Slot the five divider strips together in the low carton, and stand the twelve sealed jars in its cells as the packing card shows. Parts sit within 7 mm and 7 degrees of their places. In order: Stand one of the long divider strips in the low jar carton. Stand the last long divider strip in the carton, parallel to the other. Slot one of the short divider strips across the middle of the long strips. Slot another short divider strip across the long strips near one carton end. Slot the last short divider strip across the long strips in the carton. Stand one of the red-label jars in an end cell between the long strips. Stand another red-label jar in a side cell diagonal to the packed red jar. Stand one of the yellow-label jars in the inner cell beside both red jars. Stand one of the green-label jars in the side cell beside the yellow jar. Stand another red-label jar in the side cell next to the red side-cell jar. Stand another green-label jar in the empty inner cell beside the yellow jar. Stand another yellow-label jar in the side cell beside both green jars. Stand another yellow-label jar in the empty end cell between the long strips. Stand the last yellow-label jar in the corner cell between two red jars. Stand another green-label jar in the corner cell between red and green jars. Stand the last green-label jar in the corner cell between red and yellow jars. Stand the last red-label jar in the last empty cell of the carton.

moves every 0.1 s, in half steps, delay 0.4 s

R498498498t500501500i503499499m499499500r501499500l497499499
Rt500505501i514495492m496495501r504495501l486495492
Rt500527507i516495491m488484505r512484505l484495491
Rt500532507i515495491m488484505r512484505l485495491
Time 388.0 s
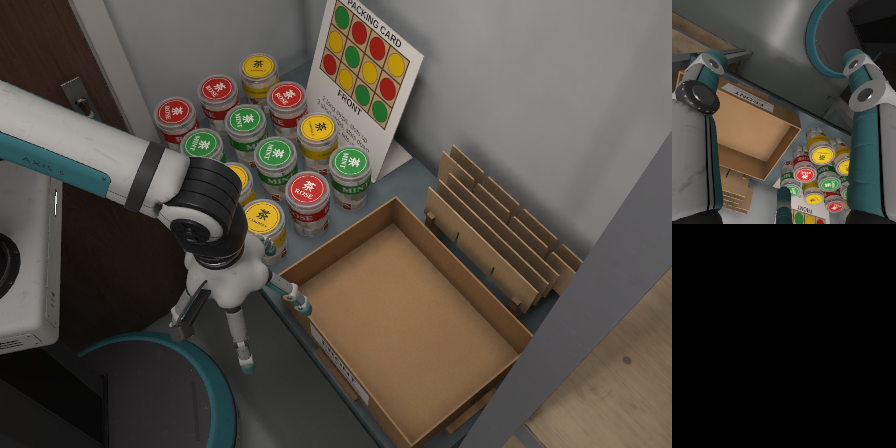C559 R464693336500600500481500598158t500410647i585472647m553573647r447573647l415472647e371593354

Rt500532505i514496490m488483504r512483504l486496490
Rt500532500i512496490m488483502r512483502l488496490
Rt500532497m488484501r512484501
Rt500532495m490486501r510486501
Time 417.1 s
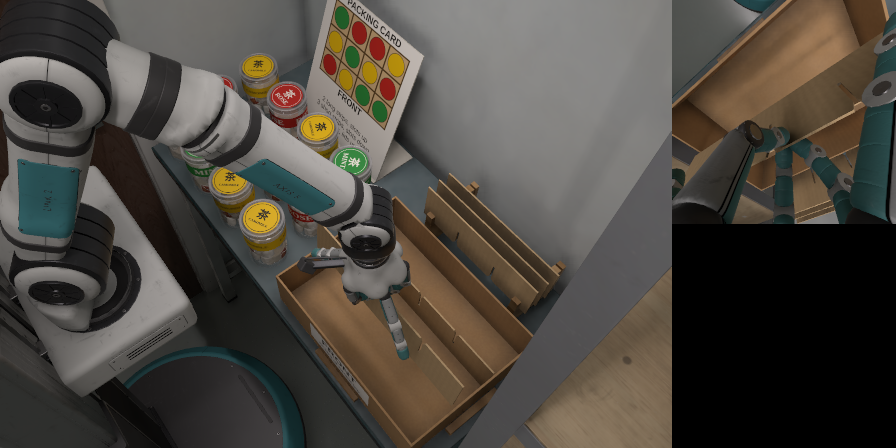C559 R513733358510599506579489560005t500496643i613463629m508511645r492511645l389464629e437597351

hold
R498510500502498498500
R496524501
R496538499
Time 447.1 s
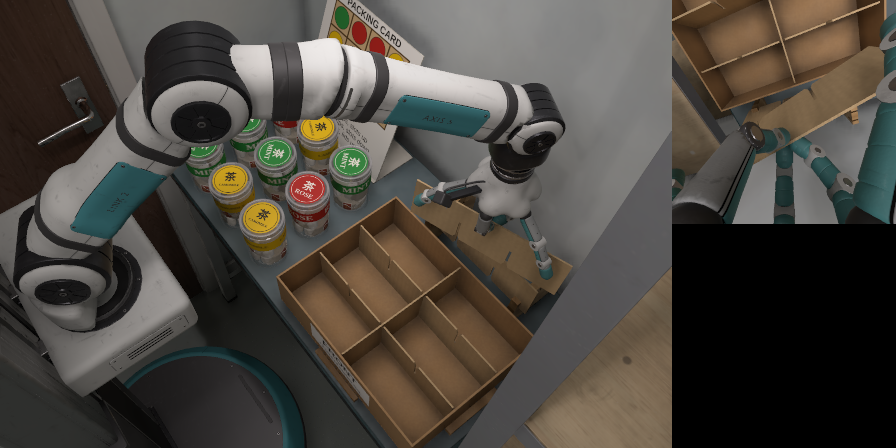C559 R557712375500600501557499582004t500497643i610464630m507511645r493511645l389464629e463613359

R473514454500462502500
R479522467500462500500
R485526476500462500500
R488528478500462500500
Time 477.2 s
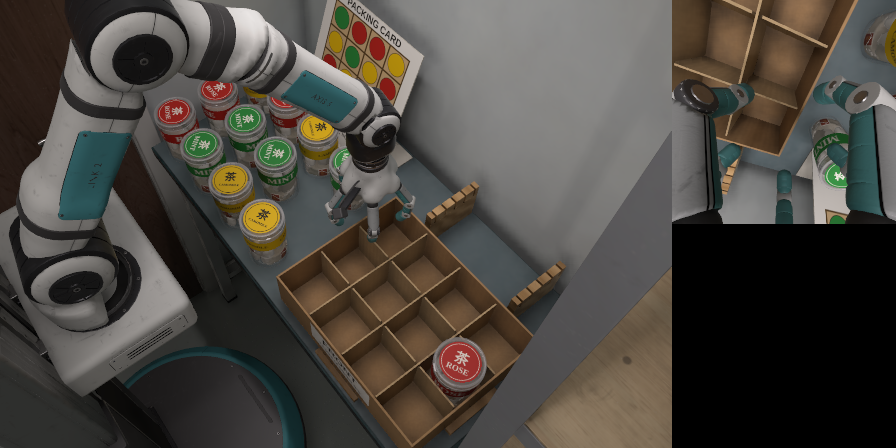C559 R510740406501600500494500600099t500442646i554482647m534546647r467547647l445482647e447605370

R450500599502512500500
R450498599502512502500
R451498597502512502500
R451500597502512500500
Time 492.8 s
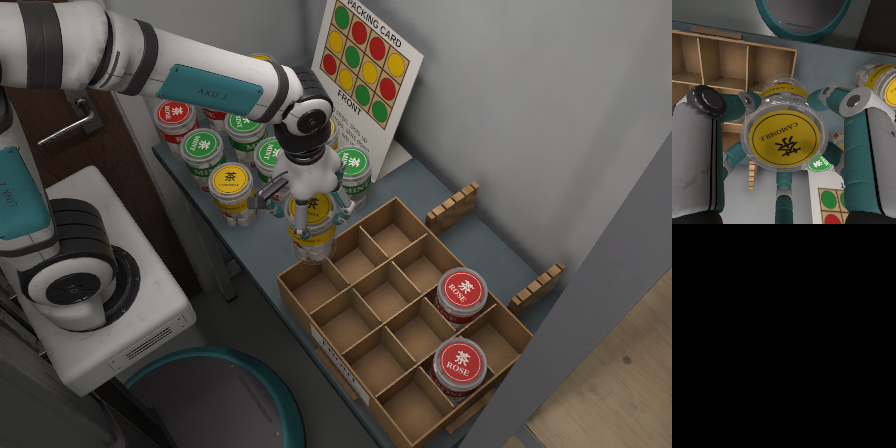C559 R489713386499600501515500599082t500452647i547485647m529540647r471540647l454485646e413592353

R590504430500482498500
R585502433500482500500
R576502439498482500500
R562502451498486498500
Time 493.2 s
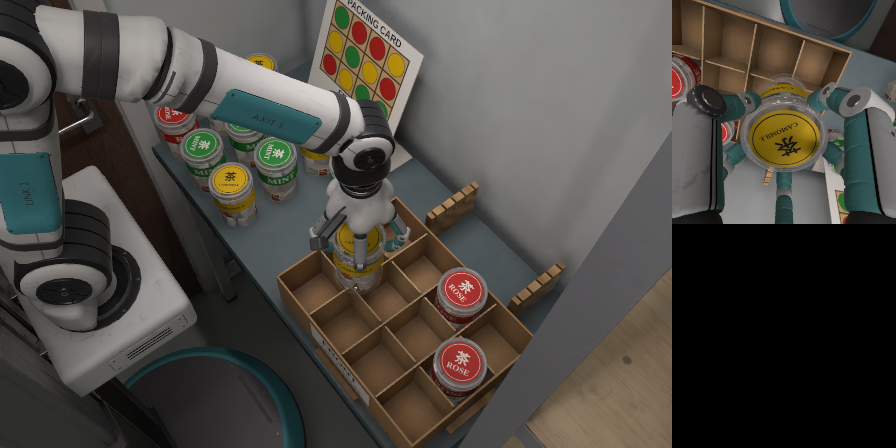C559 R509713371500600500500500600082t500452647i547485647m529540647r471540647l454485646e426594354

R541500468500492498500
R521498482500496498500
hold
R500498498
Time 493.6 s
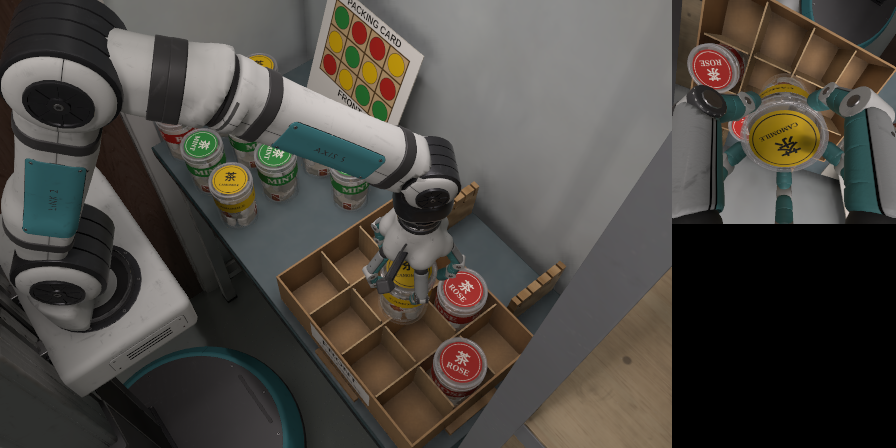C559 R527714357499600500487500599082t500452647i547485647m529540647r471540647l454485646e440599352

hold
hold
hold
hold
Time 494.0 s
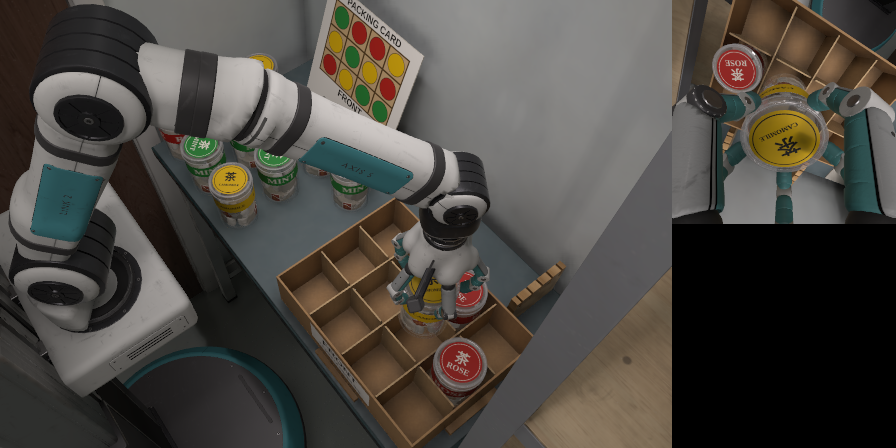C559 R533714353499600500483500599082t500452647i547485647m529540647r471540647l454485646e445601351

R496498501
hold
R496496499
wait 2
R498514498
R498530498
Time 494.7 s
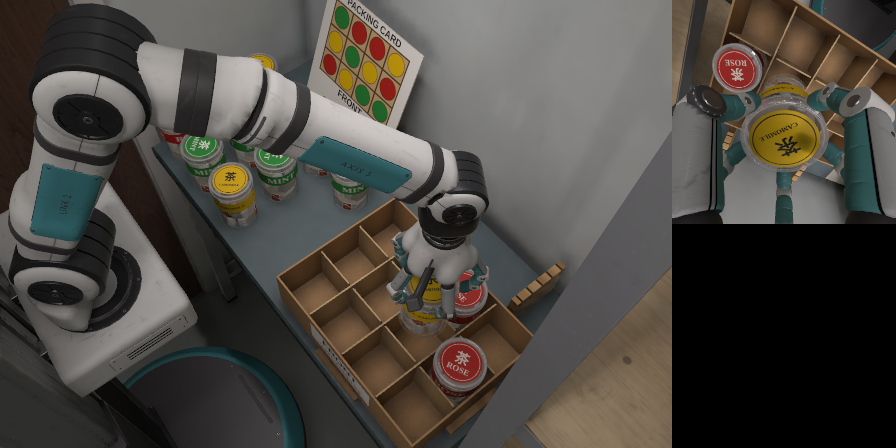C559 R533714353500600500483500599082t500452647i547485647m529540647r471540647l454485646e445601351

R500544498502500500500
R500552498
R497550496
R498546498
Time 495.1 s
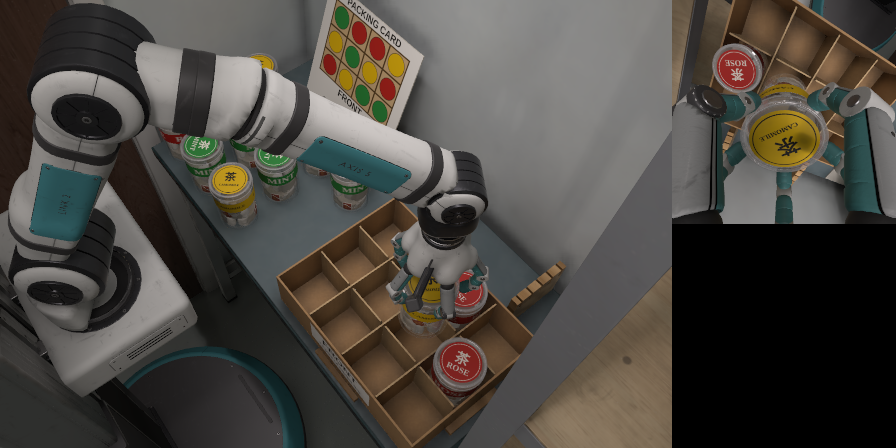C559 R533715353500600500483500599082t500452647i547485647m529540647r471540647l454485646e445601351

R498552498500500498500
R496562499
R496570499
R498570498
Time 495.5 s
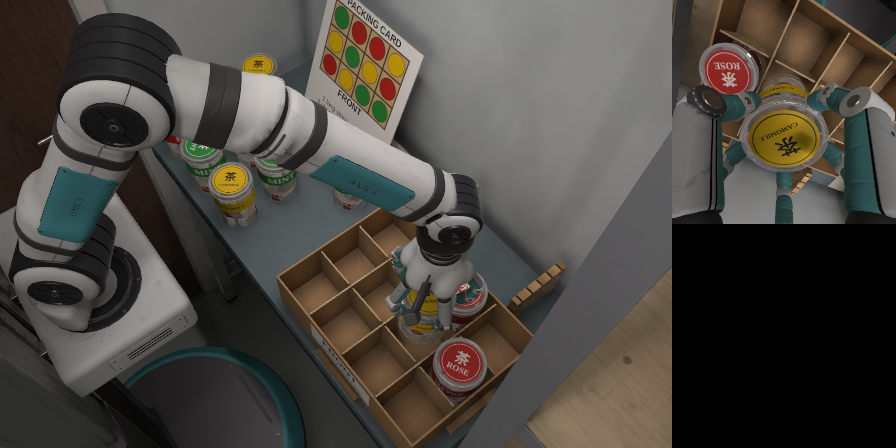C559 R533726353500600501483499599082t500452647i547485647m529540647r471540647l454485646e450604351

R498560500
R498544500
R496528499
R498518498i484504496m490486496r511487496
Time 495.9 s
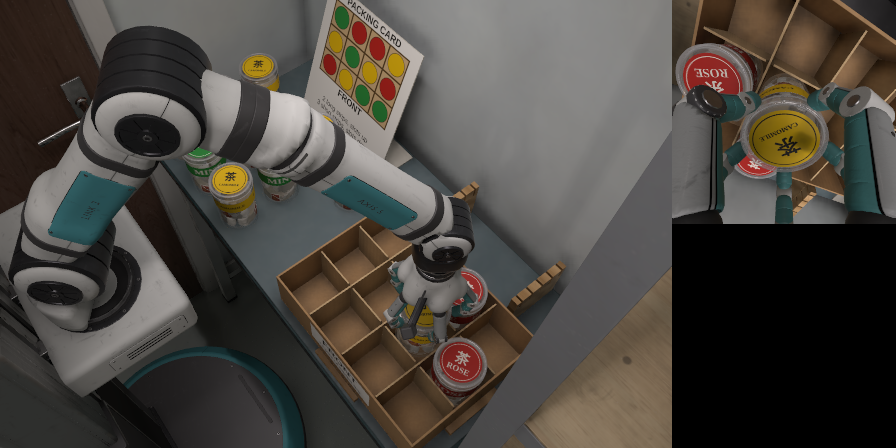C559 R533739352500600500483500599082t500452647i547485647m529540647r471540647l454485646e457608351

hold
hold
R498500500
hold
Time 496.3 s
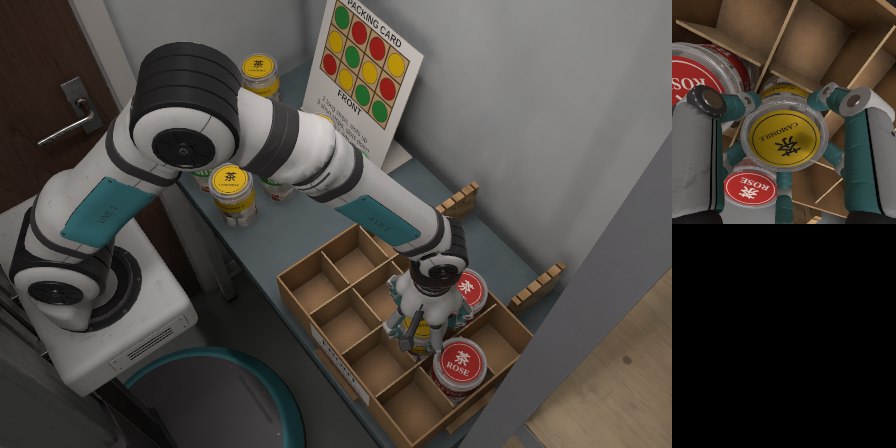C559 R533750353500600500483500599082t500452647i547485647m529540647r471540647l454485646e463612351

Rt500509498i488503497m492490497r508490497l512503497
Rt500503499i496501499m497497499r503497499l504501499
Rt500499500i500500501m500501500r500501500l499500500
R496500499i501500500
Rt500499500m500501500r499501500l499500500
R494500499500498500500i501500500m501501500
R494498499t500497500i503499500m502502500r498502500l497499500
R494482501t500493500i506498500m504505500r496505500l494498500
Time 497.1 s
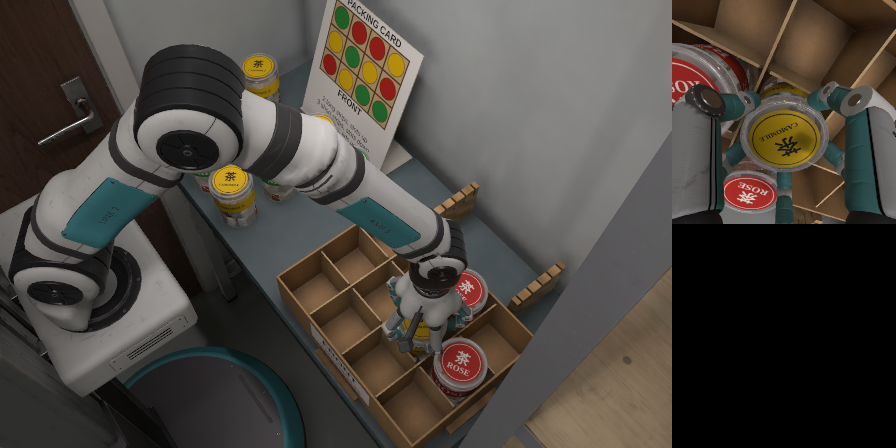C559 R533751353500600500483500599084t500450647i548484646m529541647r471541646l453485646e464613351

R496466501i506498500r496506500l493497500
R496458511r497504500l495498500
R492458524l498499500
R486466552500498500500
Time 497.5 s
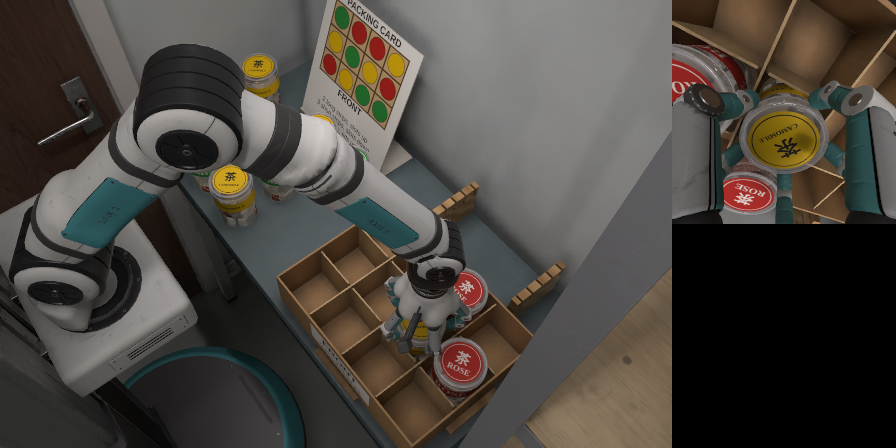C559 R532751353500600500482500598087t500449647i549484647m530542647r470542646l451485646e464613351

R478472576500494500500
R471484591500494500500
R468492598502494500500
R464498601502492500500
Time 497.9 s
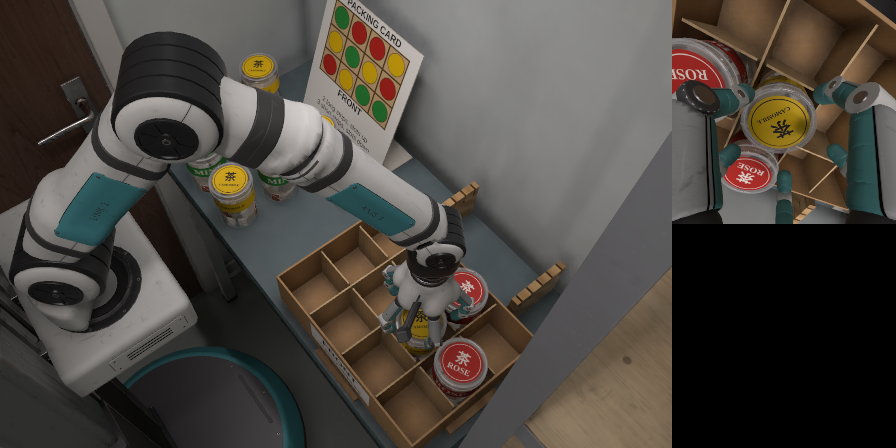C559 R532743355500600500482500598099t500443647i554482647m533546647r466547646l445482646e459609352

R466500600500492500500
R464500601500494502500
R464502601502494502500
R466500600502492500500
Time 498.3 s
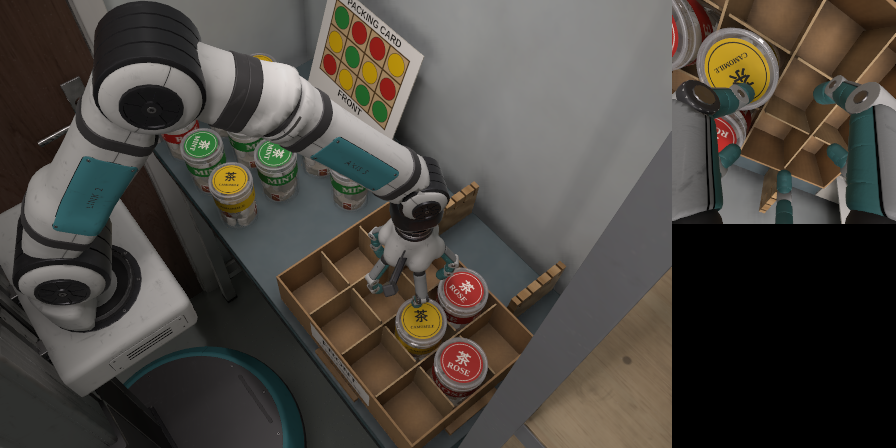C559 R526740373500600500478500598099t500442647i555482647m534546647r466547646l445482646e454606359

R466500600502492500500
R466500600500492500500
R468500600500494502500
R468502600502494502500
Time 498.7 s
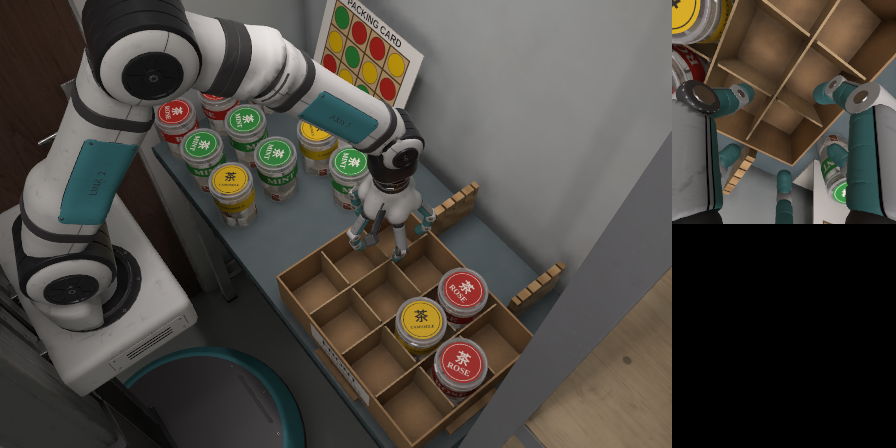C559 R519740395500600500473500596099t500442647i555482647m534546647r466547646l445482646e451606368

R468504596502494500500
R471514583502494500500
R476526566502494500500
R486526543
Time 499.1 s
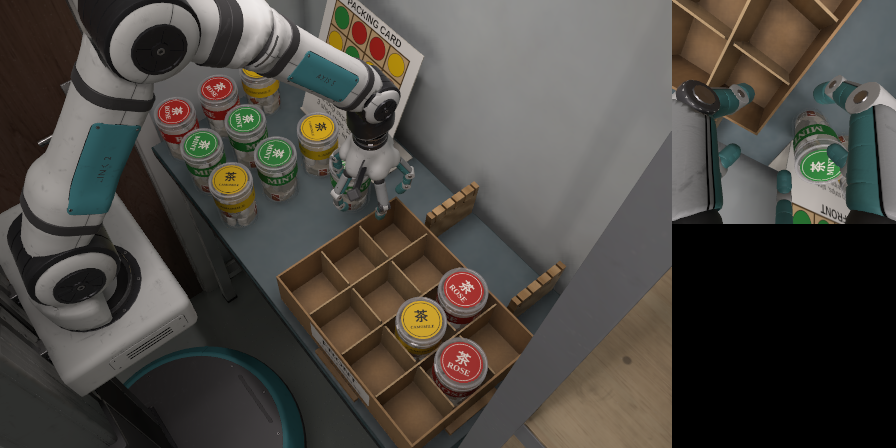C559 R512740414500600499468501595099t500442647i555482647m534546647r466547646l445482646e449608377

R490520524
R496510509
hold
hold
